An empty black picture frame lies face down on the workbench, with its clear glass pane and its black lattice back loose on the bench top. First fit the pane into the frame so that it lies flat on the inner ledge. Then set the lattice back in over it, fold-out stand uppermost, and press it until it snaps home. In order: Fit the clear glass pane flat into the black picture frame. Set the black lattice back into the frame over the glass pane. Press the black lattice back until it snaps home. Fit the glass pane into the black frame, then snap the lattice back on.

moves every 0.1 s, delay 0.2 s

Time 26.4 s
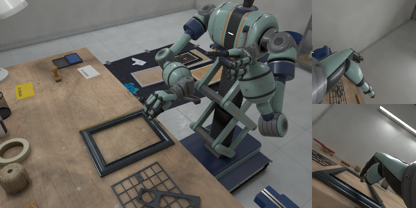C538 R495655423441562449450422462000t513538625i520549623m501552623r488549622e517654539 L547587408407487466464512593096t515512623i521394624m504394625r487393622e619666426

Rt500501500i499508501m499509500r500511502
Rt500499500i499511502m499510501r501516504
Ri497515503m498512502r501517504
R501498501500500501500t500501500i499515503m497513502r500515502
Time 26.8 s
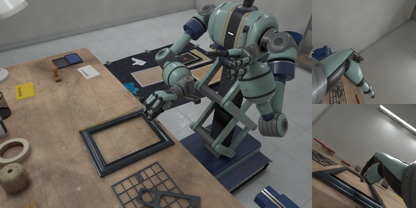C538 R496655423441563449450422462005t513538625i520556624m501559623r487558623e517654539 L547587408407487466464512593096t515512623i521394624m504394625r487393622e619666426

Ri500514502m497513502r499513501
Ri502512500m497513500r499513500
Ri501511500m497512500r499513499
Ri501512499m496512499r500512498
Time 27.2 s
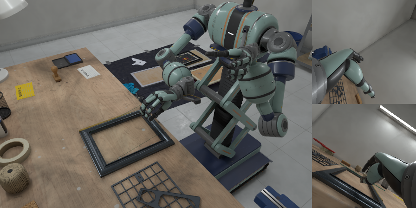C538 R496655423441562449450422462024t513536625i519574628m498575626r486576626e517654539 L547587408407487466464512593096t515512623i521394624m504394625r487393622e619666426

Rt500501499i500511499m497510499r500509499
hold
hold
R500501499505500494500e498488494
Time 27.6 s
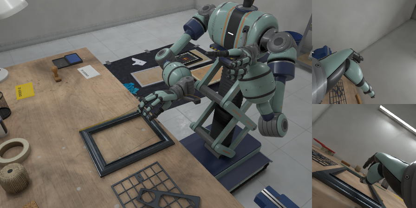C538 R496655423441562449450422462038t513536625i520588626m496590625r484591625e517654539 L547587408407487466464512593096t515512623i521394624m504394625r487393622e619666426

R499503496510499488500e495478490
R499503496511499486500e495473488
R500505497512499486500e497474488
R500504498512499486500e498473488
